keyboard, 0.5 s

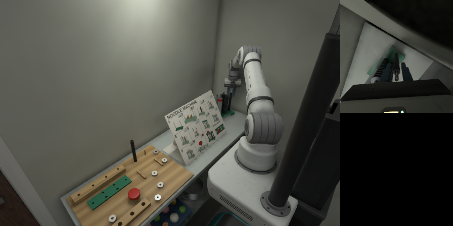R 421 657 1287, 0 100 1, 98 0 -20, 27. Base. Camera 810, -2 53 85, 100 4 0

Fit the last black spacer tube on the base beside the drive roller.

> a5 r68 s3 q1 j1
